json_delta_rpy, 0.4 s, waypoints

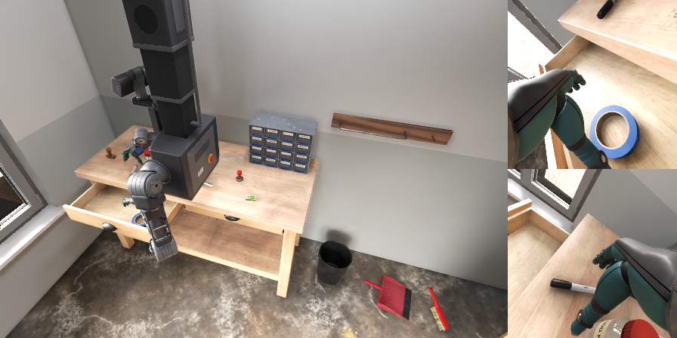R 503 -167 996, 0 0 -100, 100 0 0, 96, tips 15 -12 123, 21 106 124, 4 106 125, -13 107 122. L 361 43 835, -1 0 -100, -98 20 1, 96, tips 15 32 110, 21 -126 110, 4 -126 112, -13 -127 108. Base. Camera -610 875 2045, 24 -73 -64, -95 -31 0

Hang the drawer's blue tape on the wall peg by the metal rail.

{"right": {"position": {"x": 0.1, "y": 0.1, "z": 0.1}}, "left": {"position": {"x": 8.0, "y": 0.5, "z": -60.2}, "rotation": {"roll": -0.5, "pitch": -0.1, "yaw": 0.0}, "thumb": {"thumb_x": 0.0, "thumb_y": -5.0, "thumb_z": 4.0}, "index": {"index_x": 0.0, "index_y": 5.0, "index_z": 4.0}, "middle": {"middle_x": 0.0, "middle_y": 4.0, "middle_z": 4.0}, "ring": {"ring_x": 0.0, "ring_y": 6.0, "ring_z": 4.0}}}
